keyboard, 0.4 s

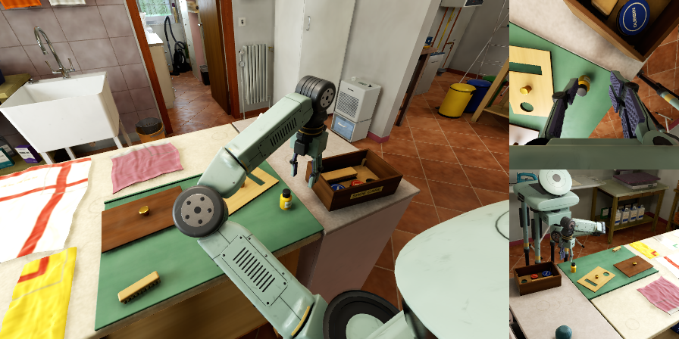R 133 438 522, 0 100 1, 77 0 -64, 53. Base. Camera 567, -2 62 78, 100 3 0

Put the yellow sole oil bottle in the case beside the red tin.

> a41 f6 s12 e3
